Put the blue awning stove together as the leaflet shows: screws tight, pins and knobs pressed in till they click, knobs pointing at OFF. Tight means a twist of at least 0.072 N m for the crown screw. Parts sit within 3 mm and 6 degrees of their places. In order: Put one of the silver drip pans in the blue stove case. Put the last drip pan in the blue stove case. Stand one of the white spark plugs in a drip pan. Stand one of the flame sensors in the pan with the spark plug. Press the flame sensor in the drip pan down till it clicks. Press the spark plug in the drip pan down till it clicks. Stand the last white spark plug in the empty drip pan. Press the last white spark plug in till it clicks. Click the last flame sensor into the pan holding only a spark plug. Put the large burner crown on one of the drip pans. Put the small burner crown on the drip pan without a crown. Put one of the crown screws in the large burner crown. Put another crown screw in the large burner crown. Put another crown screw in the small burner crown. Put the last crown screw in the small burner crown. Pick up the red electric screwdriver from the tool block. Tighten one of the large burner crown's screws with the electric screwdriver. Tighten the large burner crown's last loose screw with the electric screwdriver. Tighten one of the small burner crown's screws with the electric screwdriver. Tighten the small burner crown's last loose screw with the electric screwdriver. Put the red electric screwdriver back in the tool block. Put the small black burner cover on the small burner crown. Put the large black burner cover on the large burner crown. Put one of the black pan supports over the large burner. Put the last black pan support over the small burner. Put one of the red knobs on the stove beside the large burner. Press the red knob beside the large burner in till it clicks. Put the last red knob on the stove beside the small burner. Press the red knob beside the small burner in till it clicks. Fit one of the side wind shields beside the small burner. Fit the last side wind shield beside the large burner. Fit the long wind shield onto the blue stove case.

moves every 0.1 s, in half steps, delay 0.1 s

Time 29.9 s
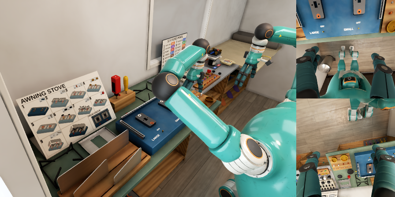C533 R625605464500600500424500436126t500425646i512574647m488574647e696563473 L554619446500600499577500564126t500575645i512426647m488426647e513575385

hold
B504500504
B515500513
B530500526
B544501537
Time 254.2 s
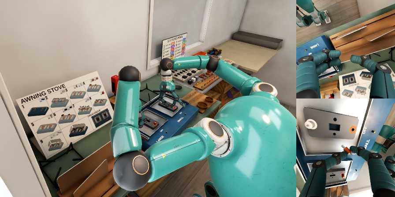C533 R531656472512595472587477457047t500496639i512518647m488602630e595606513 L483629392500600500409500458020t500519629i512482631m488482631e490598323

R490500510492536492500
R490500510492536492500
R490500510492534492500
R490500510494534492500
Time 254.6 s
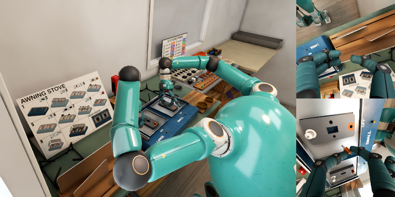C533 R529656474510593463571468437047t500496639i512518647m488602630e596607514 L483629392500600500409500458020t500519629i512482631m488482631e490598323

R492502508494530492500
R494504506494526494500
R496506504496518496500e508498504
R498510504498512498500
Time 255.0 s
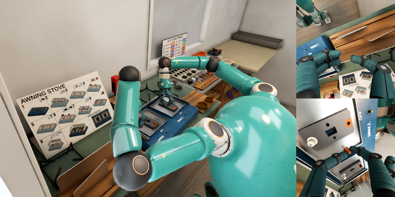C533 R527657475506590457553461425047t500496639i512518647m488602630e597608515 L483629392500600500409500458020t500519629i512482631m488482631e490598323

R498516504
R500522502
R500516500
hold
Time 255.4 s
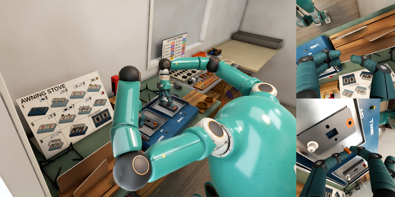C533 R526660476504590456548460422047t500496639i512518647m488602630e598609516 L483629392500600500409500458020t500519629i512482631m488482631e490598323

hold
hold
hold
R508500496
R514502490
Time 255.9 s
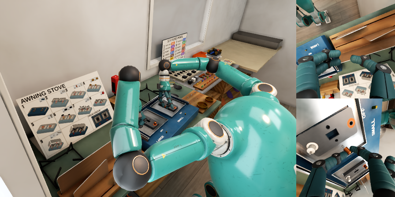C533 R527661475505590456549460422047t500496639i512518647m488602630e598609516 L483629392500600500409500458020t500519629i512482631m488482631e490598323

R518504488
R518504488
R516504488
R516504490498500498500
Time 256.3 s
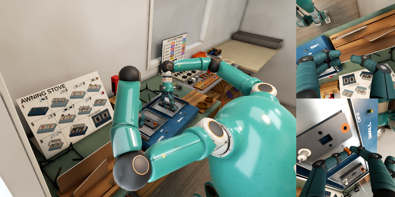C533 R530661473504590456549460422047t500496639i512518647m488602630e601609517 L483629392500600500409500458020t500519629i512482631m488482631e490598323

R512502496
R508500504500500500500
R506498506
R506496506
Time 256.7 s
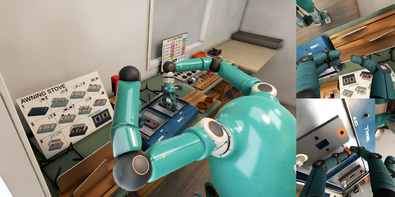C533 R533662473505590456548459422047t500496639i512518647m488602630e603610519 L483629392500600500409500458020t500519629i512482631m488482631e490598323

R506494508
R506494508
R506496508
R506496508t500502499
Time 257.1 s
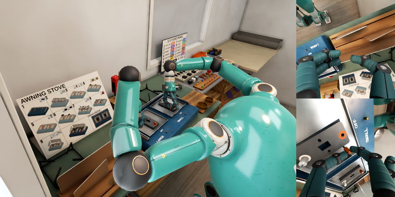C533 R534661474505590456548459422047t500496639i512518647m488602630e604609519 L483629392500600500409500458020t500519629i512482631m488482631e490598323

R506496508i500496499
R504496506
R500492500
R498486496
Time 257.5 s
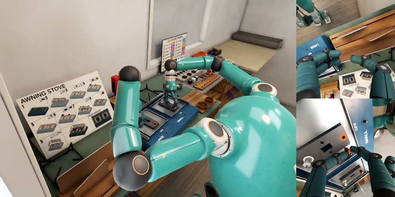C533 R535660476505590456548459422047t500496639i512518647m488602630e606609520 L483629392500600500409500458020t500519629i512482631m488482631e490598323

R496484494
R494486494
R496492496
hold
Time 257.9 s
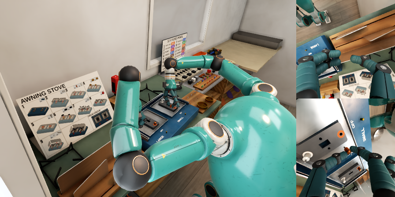C533 R534657474505590456548460422047t500496639i512518647m488602630e605607519 L483629392500600500409500458020t500519629i512482631m488482631e490598323

hold
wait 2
R512502508494500500500
R522502518488500502500
R526504522486500502500
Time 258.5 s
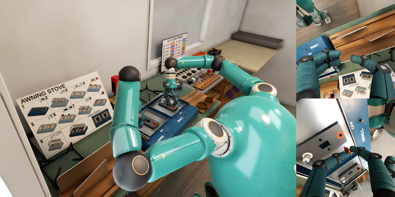C533 R536657475505588453548457424047t500496639i512518647m488602630e606608520 L483629392500600500409500458020t500519629i512482631m488482631e490598323

R526504520488500502500
R522506518490500500500
R516506514492500500500
hold
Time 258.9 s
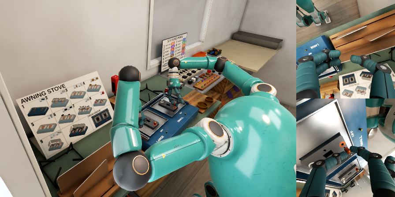C533 R541658480504584446549451428047t500496639i512518647m488602630e613611523 L483629392500600500409500458020t500519629i512482631m488482631e490598323

R502502502498500500500
hold
R500500500
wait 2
R500502500
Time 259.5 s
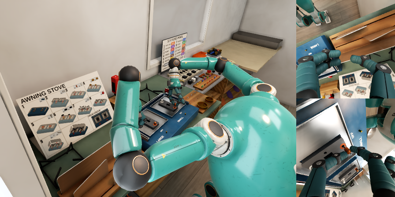C533 R541658480504583445549450428047t500496639i512518647m488602630e614612524 L483629392500600500409500458020t500519629i512482631m488482631e490598323

R498506502
R498508502
R500508500
R500510500
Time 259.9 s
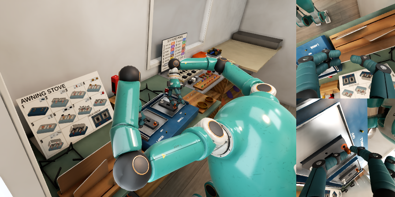C533 R541659480504583445549450428047t500496639i512518647m488602630e614613524 L483629392500600500409500458020t500519629i512482631m488482631e490598323

R500510500
hold
hold
hold
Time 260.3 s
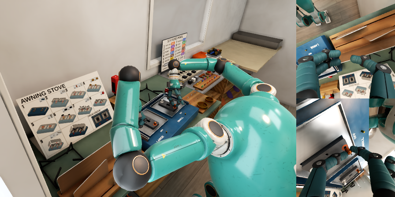C533 R541660480504583445549450428046t500497638i512519647m488602630e614613524 L483629392500600500409500458020t500519629i512482631m488482631e490598323

hold
hold
Ri500496499m500504496
hold
hold
Ri500494501
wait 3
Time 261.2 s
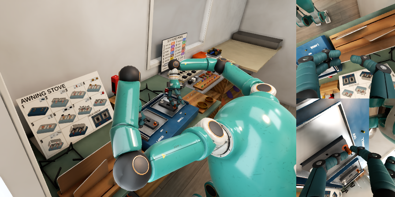C533 R541660480504583445549450428046t500498638i512518649m488603629e614613524 L483629392500600500409500458020t500519629i512482631m488482631e490598323

hold
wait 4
R502506500
R502510500
R502512498
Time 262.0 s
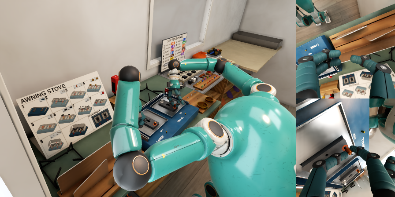C533 R541661480504583445549450428046t500498638i512518649m488603628e614613524 L483629392500600500409500458020t500519629i512482631m488482631e490598323

R500512498
hold
hold
hold
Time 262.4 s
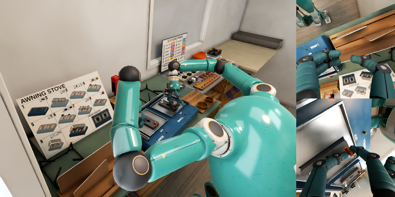C533 R541662480504583445549450428046t500498638i512518649m488604628e614614524 L483629392500600500409500458020t500519629i512482631m488482631e490598323

Rt500499501
hold
hold
Rm500501499
R500502502
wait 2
Ri500501500
